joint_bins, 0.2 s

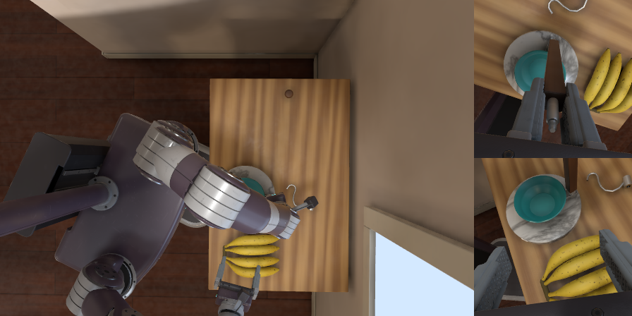R joints 2 45 9 117 68 46 13, 367 -52 1032, -14 67 -73, 98 19 -2, 94. L joints -6 14 26 113 0 27 -137, 377 156 1085, -1 0 -100, 59 -81 -1, 21. Torso joints 860. Base. Camera 245 255 2172, -2 -2 -100, 90 43 -3

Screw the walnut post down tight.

128 128 128 128 128 128 128 255 128 128 129 128 129 128 54 1 128 128 128 128
